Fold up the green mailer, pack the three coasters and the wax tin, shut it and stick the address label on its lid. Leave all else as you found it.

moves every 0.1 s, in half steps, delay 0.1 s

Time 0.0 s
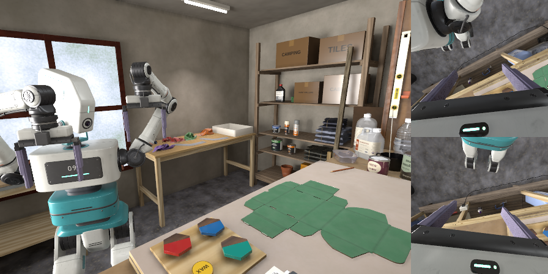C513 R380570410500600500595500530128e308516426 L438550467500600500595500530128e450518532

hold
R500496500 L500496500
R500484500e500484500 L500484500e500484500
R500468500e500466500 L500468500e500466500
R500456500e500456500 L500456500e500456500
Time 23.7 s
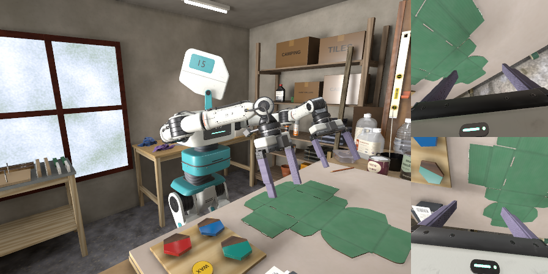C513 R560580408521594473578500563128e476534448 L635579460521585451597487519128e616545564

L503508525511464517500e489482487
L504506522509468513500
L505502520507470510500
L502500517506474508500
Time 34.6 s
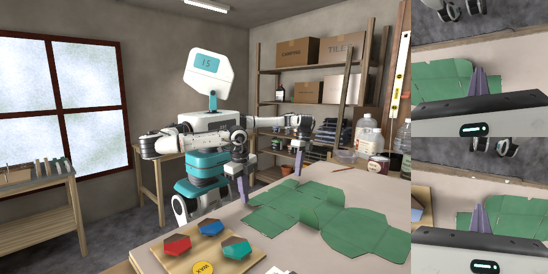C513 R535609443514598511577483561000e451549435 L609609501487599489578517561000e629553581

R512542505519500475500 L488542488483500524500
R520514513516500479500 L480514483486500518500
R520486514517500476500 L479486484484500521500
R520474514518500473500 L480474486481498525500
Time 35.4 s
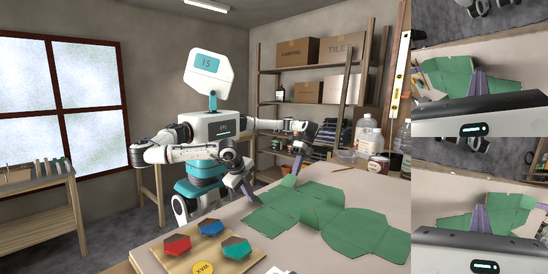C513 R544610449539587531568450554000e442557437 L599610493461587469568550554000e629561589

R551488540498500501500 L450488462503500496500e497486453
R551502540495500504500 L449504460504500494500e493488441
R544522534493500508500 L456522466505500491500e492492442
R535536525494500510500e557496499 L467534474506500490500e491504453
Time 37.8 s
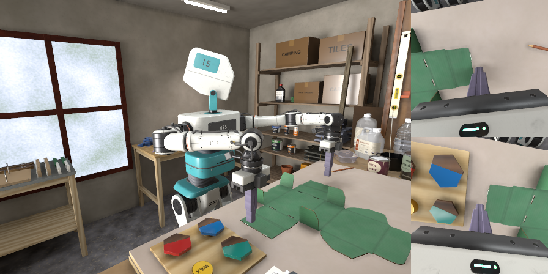C513 R533606408500600501578499562000e463545436 L642606495499600500578501562000e626548567

R501500502498500501500
hold
L500498500
hold
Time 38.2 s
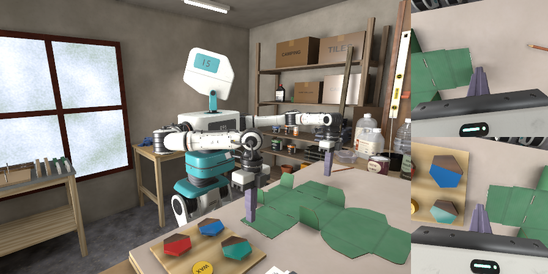C513 R533606408500600500578500562000e463545436 L642606495500600500578500562000e626548568

hold
R502530499 L496530497
R504556500 L494558496
R504558500 L496558495
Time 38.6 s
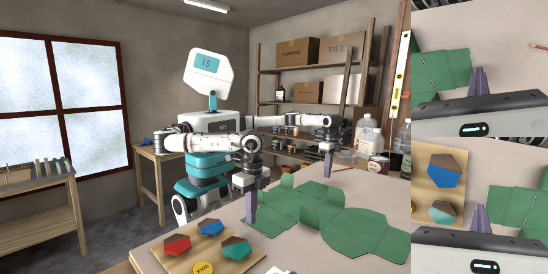C513 R533610409500600500578500562000e463546435 L641610495500600500578500562000e626549568

R505540502 L496538495
R508520507 L489518492
R514504511 L484506490
R513496509 L484498490e497490490
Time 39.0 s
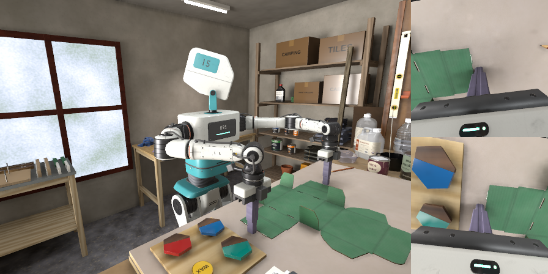C513 R534617409500600500578500562000e464550435 L640617493500600500578500562000e626553567

R506488504e501488502 L489490492
R503478501 L496480495
R505472506 L493472495500500500500
R511466508495500504500 L489466492504500494500
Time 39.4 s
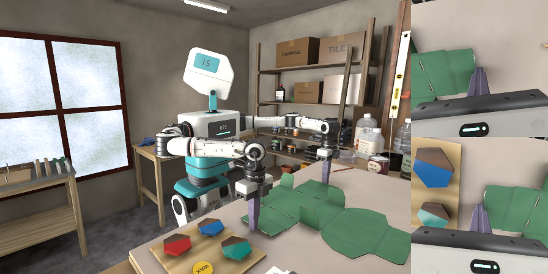C513 R535614410499600500579501562000e465548435 L639614492500600500578500562000e626551566

R515460513492500511500 L485458487508500489500
R522458518491498513500 L478456482509500487500
R528462520490498512500 L473460477510500488500
R531468523 L468466476505502493500
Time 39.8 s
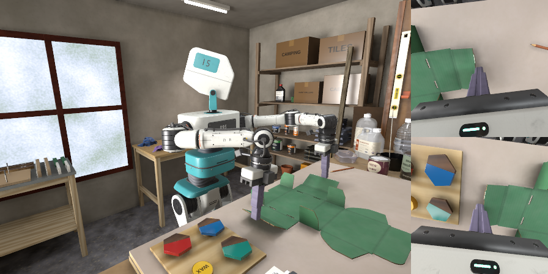C513 R538606412491599493578512562000e471543436 L636606490509599507577488562000e624547561

R525476519502500499500 L474476479498502501500
R492498493512500488500 L508498507489500514500
R463516469518498478500 L546522535481500525500
R492508493514488482500e459510493 L552536539476500529500
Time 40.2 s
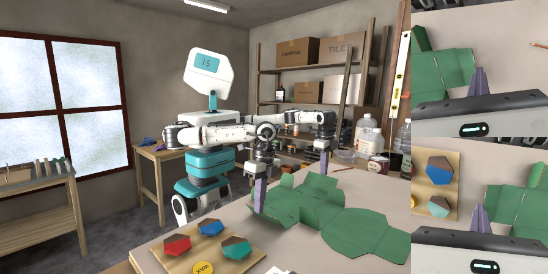C513 R539603413494600496578507562000e473542437 L636603490505600504578493562000e623545559

R544490536505476493540e518492505 L536540529476500529500
R575484557500470500540e556486510 L519538515478500528500
R572490556498468501540 L504532503480500528500
R561500548500468500540 L496528495479500526500
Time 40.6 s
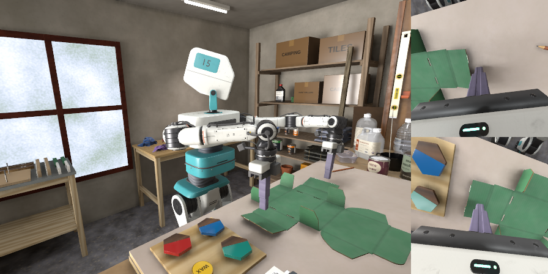C513 R548601420500600500566500575000e473542437 L643611495484598487577521561000e628553573

R557506543500468500540 L496526497482500522500
R556510542500466500540 L500516500489500514500
R553512541500466500530
R551514540499466498500
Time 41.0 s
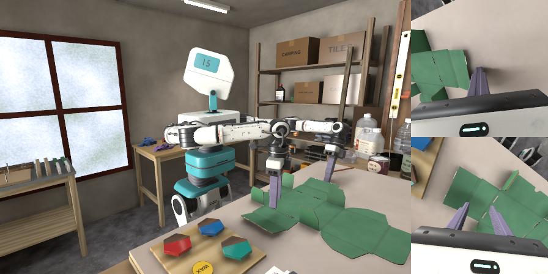C513 R560603430499600500545500589068e485543440 L642615495470593477573538558000e629559578

R553514541499466498500
R553518541502466499500e546504522
R550526538502468499500
R546542535499468498500
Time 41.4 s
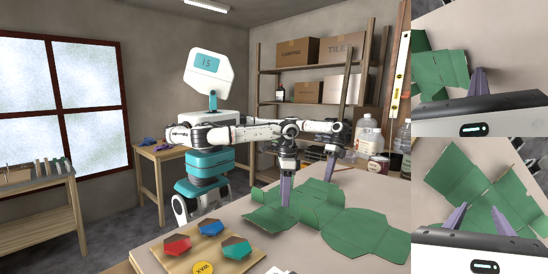C513 R571607439500600501521499598069e496544445 L642615495471593477573537558000e629559578

R541556533499468498500
R526552521500480500500
R509536505
R502518499
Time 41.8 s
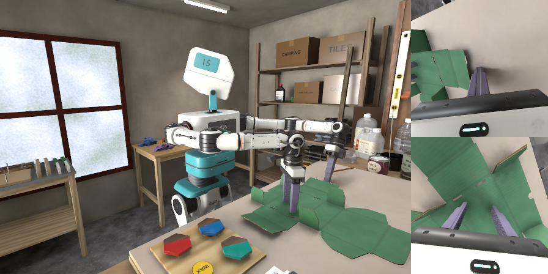C513 R578616444499600500502500600069e503549449 L642615495471593477573537558000e629559578

hold
L501504497
hold
hold
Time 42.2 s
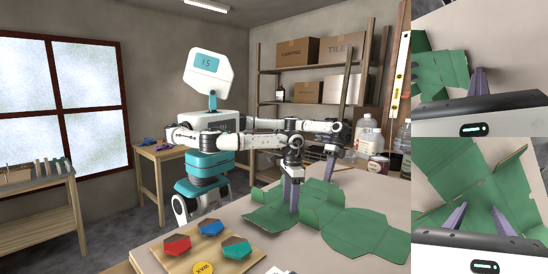C513 R578616444500600500502500600069e504550449 L642615495471593477573537558000e629559578

hold
R500516500
L504502498
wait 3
L486504485494500510500
L468502471485500519500
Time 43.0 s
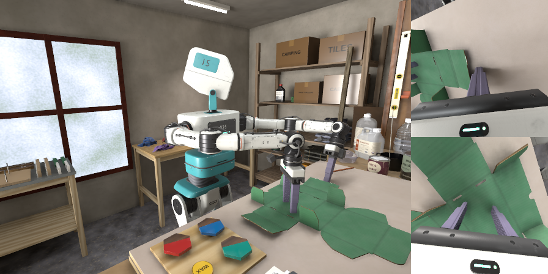C513 R578616444500600500502500600069e503550449 L641615494470592476572538557000e629559577

L465492470482500522500
L472474474484500521500
L464466468483500524500
L458466465484500521500e500504500
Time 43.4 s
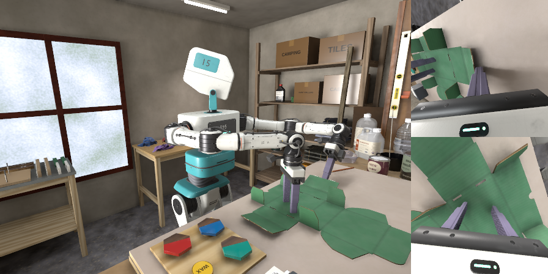C513 R578616444500600500502500600069e503550449 L635612489456583465565556551000e628562578

L459470467491500513500
L459470467
L456464464
L451456459
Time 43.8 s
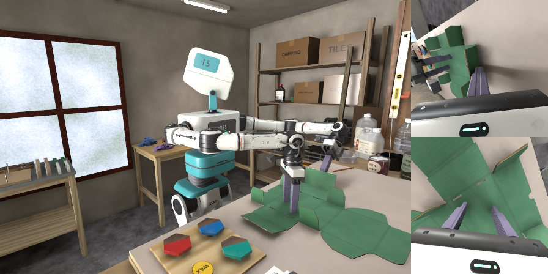C513 R578616444500600500502500600069e503550449 L626604482450577460560564548000e628562576

L447456455501500497500
L443464452505500493500
L433478446510500488500e489468450
L434492452512500483500
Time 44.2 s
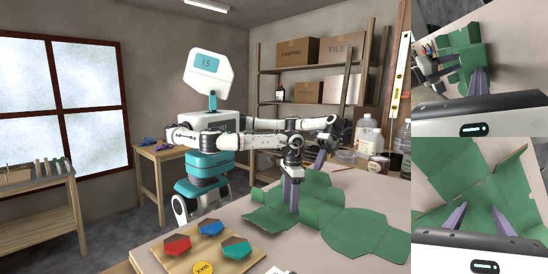C513 R578616444500600500502500600069e503550449 L614595472453580462562561550000e627558570

L465500501512500479500
L496502555510500475500
L506506584509500473500
L493510586510500475500
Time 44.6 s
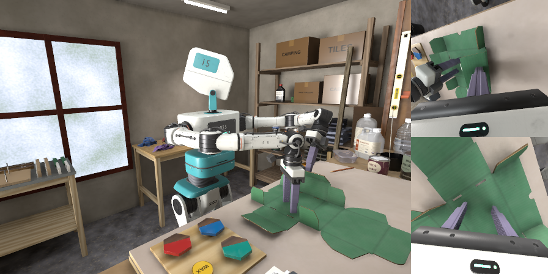C513 R578616444500600500502500600069e503550449 L608594476468589468571545554000e627552568

L480512583512498474500
L471514581514498473500e504474540
L455520571513498471500
L442528559511498472500
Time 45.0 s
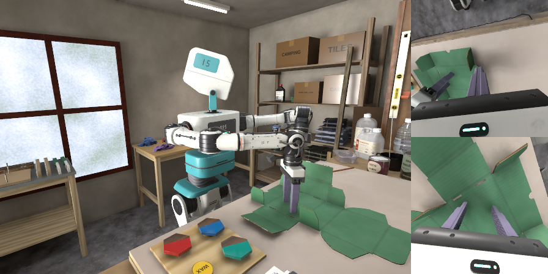C513 R578616444500600500502500600069e503550449 L602597494487596475577525558000e629548581

L437538549511496472500
L439548534509496473500
L447562501507498479500
L463568474505498488500
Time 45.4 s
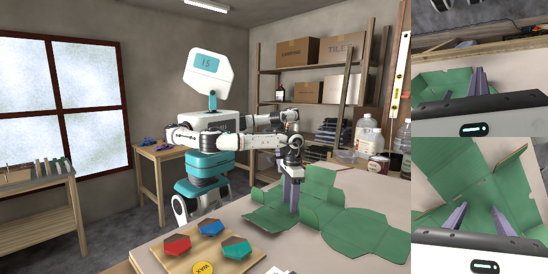C513 R578616444500600500502500600069e504550449 L588605503509598482579504561000e628545577

L485534469505498496500
L503490479
L512466483
L515460481
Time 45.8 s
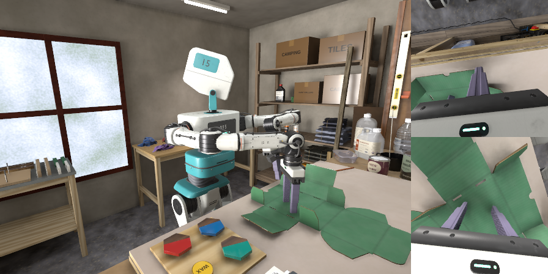C513 R578616444500600500502500600069e504550449 L585610497513598485578500562000e625546565

L521460474
L523464469e496478495
L529468464497500499500
L532474460
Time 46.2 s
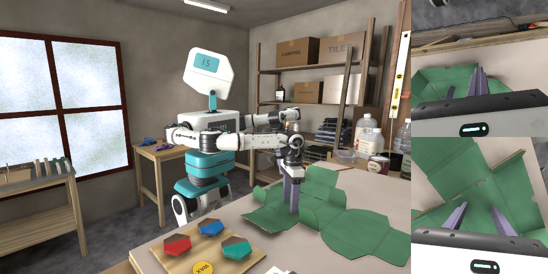C513 R579616444500600500503500600069e504550449 L589601493512598484578500562000e624542564

L536482456
L539488452
L541496451
L539502452
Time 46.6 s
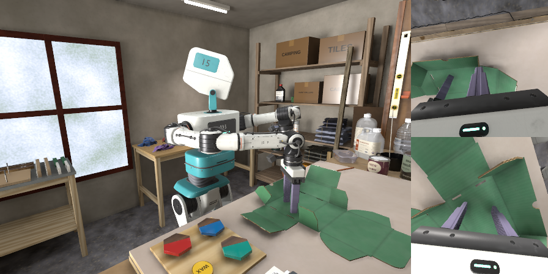C513 R579616444501600500503500600069e504550449 L596597484513598484578500562000e623540561

L537508453
L537512453
L534520456
L531524463
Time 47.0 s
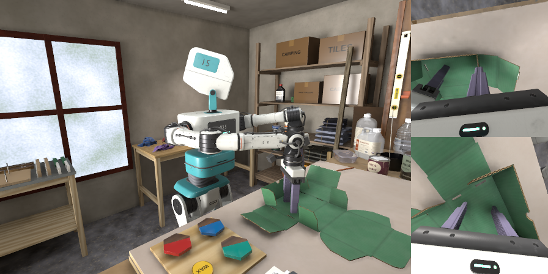C513 R579616444501600500503500600069e504550449 L603597475513598484578500562000e621541556

L526526472e493506486
L519522480
L510504488
R497514499501496502500 L504490494498500501500
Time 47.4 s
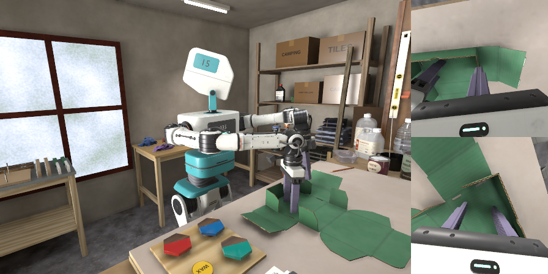C513 R579616444501600500503500600069e504550449 L607599470512598484578500562000e619542553

R497498499498486501500 L489486496495502509500
R498484496496472500520 L475490494492504520500
R504476480495464498500e496482500 L470498493489504528500
R509480464495462498540e507482505 L466504490489504528500
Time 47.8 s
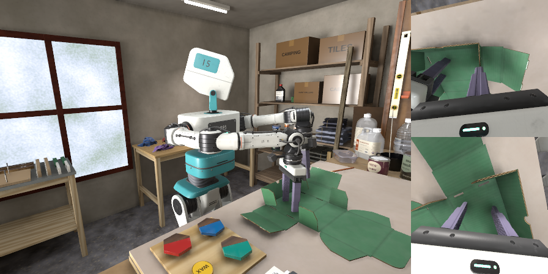C513 R579614444501600498489502599069e503549449 L604597469503598480579511561000e620543554

R514488455495462498540 L456522484491504522500
R517492452495462498540 L444540476494504519500
R517496447495464498522 L437556475497504517500
R517502449495462498500 L442566477498502514500
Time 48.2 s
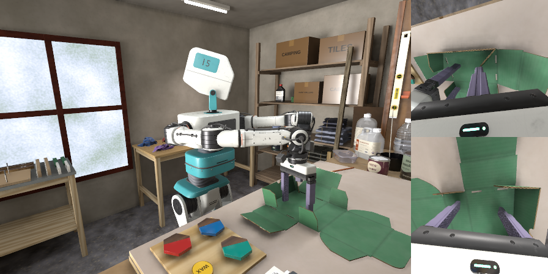C513 R582612434503600495462506592109e505547450 L593601464486595472577528557000e621548555

R517504449495462498500 L451572477498500510500
R517502452495466498500 L463566478496500506500e491530482
R509498469495478498500 L478550486
L494532496
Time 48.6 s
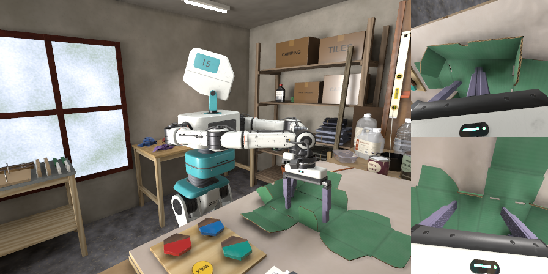C513 R585612423506600493439509579128e511549454 L584615459479594471576534556000e620557551

L498520501
R501504497
hold
hold
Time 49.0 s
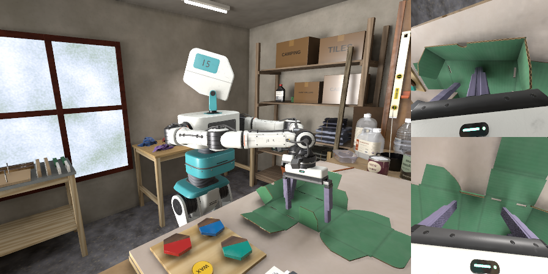C513 R585612423506599492438510578128e511549455 L584616459479593470575535556000e620558551

hold
hold
R502502499
R504502498
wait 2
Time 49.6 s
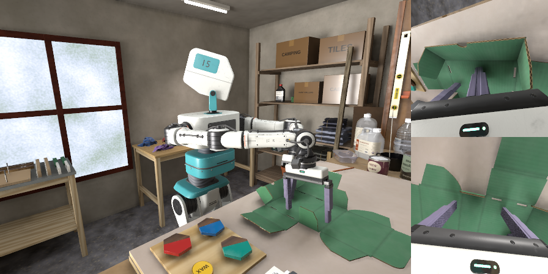C513 R586612423506599492438510578128e511549455 L584616459479593470575535556000e620558551

hold
R484504486500502500500
R469508473500506500500
R464508468502508499500
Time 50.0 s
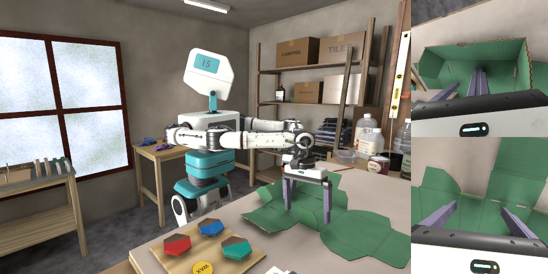C513 R583612421506599491439511579128e510549454 L584616459479593470575535556000e620558551

R469506473502506499500e471496476
R477504489
R487500504
R491486513502500504500
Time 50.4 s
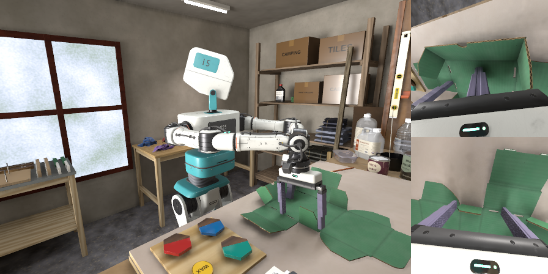C513 R577613418506599492442510581128e503549448 L584616459479593470575535556000e620557551

R491472513504500505500
R488466517509500505500
R486464520512500507500
R483464524517500512500
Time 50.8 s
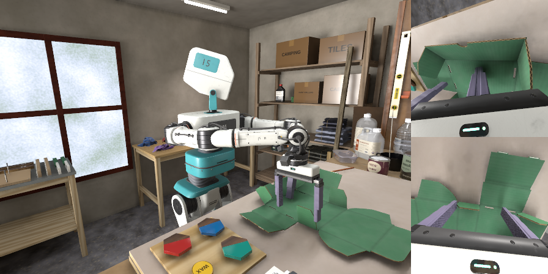C513 R575607420504600496442506581128e502546448 L584616459479593470576535556000e620557551

R481464529520500514500
R478472537520500514500
R475478541519498515500
R472488543515498513500
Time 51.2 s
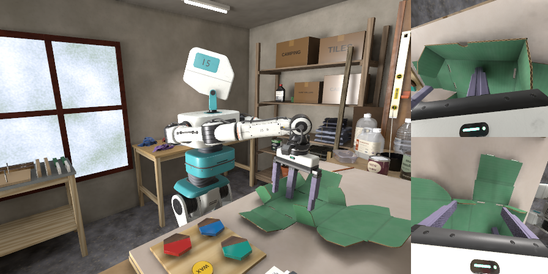C513 R571598426496600507442492581128e506543452 L584616460479593471576535556000e619557551

R473498544
R470508544506500504500e451498468
R467516543504500503500 L501518497502500499500
R470524539504500503500
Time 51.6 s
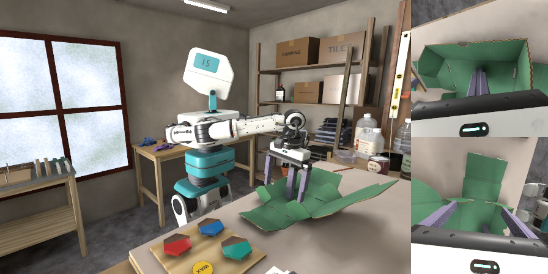C513 R566595434494599508442490581128e500541448 L584616460479593470576535556000e619557551

R475528535505500502500
R482524522
R491520509506500504500
hold
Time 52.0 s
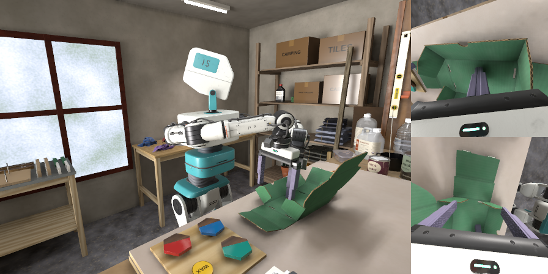C513 R562596440496600506442492581128e491541443 L584616460479593471576534556000e619557551

R498518501507500505500
hold
hold
R498504501501502502500
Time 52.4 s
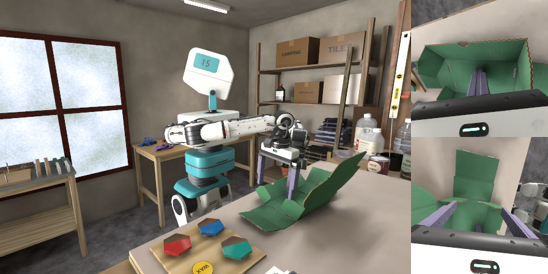C513 R562596440496600506442492581128e491541443 L584616460479593471576534556000e619557551

R497492499496504497500
R499480498493504495500
R503476496493504495500
R514484478494502496500
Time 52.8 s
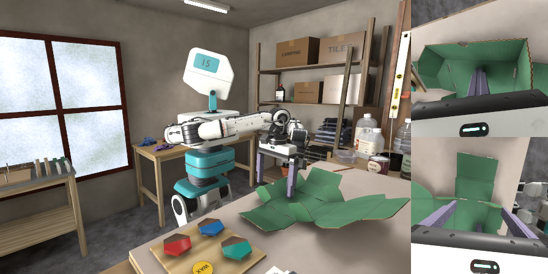C513 R561593440499600501444498583128e488540442 L584616460479593471576534556000e619557551

R525496459496500497500
R531504454496500497500
R531504454
R530502452496500497500
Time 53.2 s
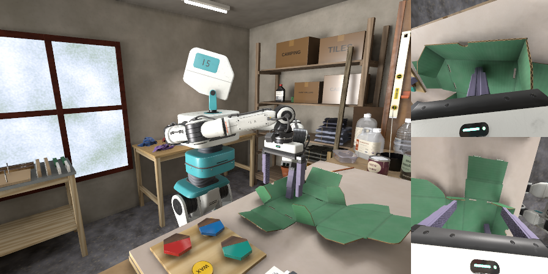C513 R566592432501600498444502583128e492539444 L584616460479593471576534556000e619557551

R532502451496500497500
R532502451496500497500
R529502455495500498500
R519502471
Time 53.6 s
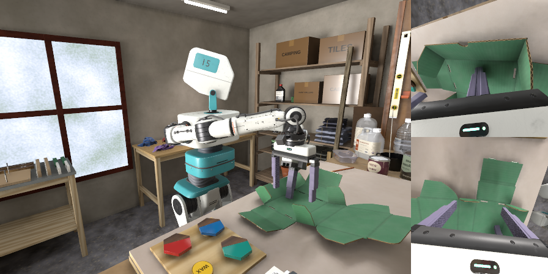C513 R572592424503600497444504583128e500539448 L584616460479593471576534556000e619557551

hold
hold
hold
hold
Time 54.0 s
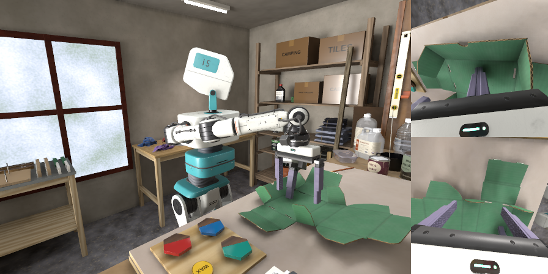C513 R574592420503600495445506583128e504539451 L584616460479593471576534556000e619557551

R502522495499500498500 L501520497
R504542494e488512490 L501522497
R504550494
R504550494500500500500
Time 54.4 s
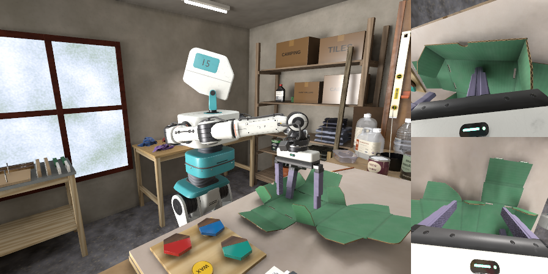C513 R575597420504600494445507583128e503541450 L584616460479593471576534556000e619557551

R502560495
R501564497
R499542503
R495510507
